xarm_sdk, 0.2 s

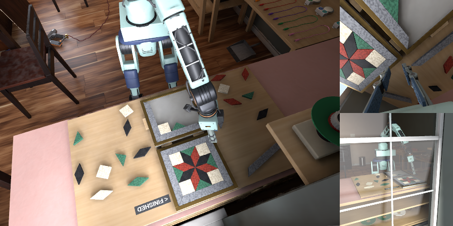R 622 224 77, 8 24 -97, -95 32 0, 41. Base. Camera 960 16 870, -51 5 -86, 16 99 -4
arm.set_servo_cartesian([622.1, 223.7, 77.0, 179.8, 14.5, -108.9])
arm.set_gripper_position(252)
base.move(0.0, 0.0, 0.0)

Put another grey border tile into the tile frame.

arm.set_servo_cartesian([646.8, 262.0, 76.8, 180.1, 18.8, -117.4])
arm.set_gripper_position(256)
base.move(-0.1, 0.2, 0.0)
